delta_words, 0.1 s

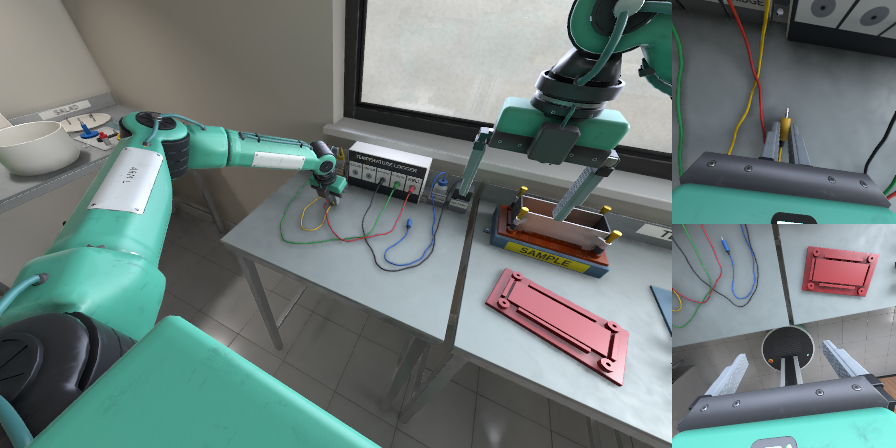R 246 221 288, 0 100 0, 88 0 -47, 110. L -8 548 696, 18 94 29, 87 -1 -50, 13. Camera 1428, 0 69 73, 100 0 0

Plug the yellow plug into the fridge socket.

R right 0 tipaway 0 L right 2 up 26 tipaway 0 close 13
